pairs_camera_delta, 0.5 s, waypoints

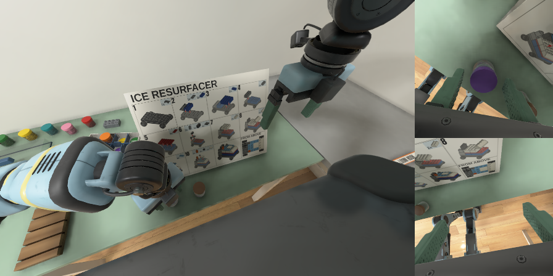R 189 -49 328, 0 60 80, 95 -26 20, 110. L -112 174 407, 0 59 80, 67 -59 44, 58. Base. Camera 476, 0 -60 -80

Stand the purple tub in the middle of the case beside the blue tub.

R: position x=+0 y=+0 z=+0 | L: position x=+0 y=-1 z=-1 grip=-25 | base forward=+0 left=+0 turn_left=+0.0
